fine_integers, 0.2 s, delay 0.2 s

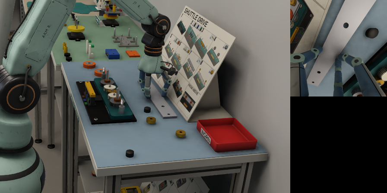R 411 119 19, -1 1 -100, -100 1 1, 28, tips 0 -54 146, 6 2 146, -6 2 146. Base. Camera -57 -1230 639, 29 87 -40, 96 -29 8
41126,11908,1881,22100,-22300,-170,2839,0,-5447,14614,597,171,14627,-565,171,14641,0,0,0

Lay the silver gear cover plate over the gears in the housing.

41088,11910,1798,22090,-22287,-192,2435,0,-4422,14559,-706,-444,13855,749,-447,13871,-2,2,0
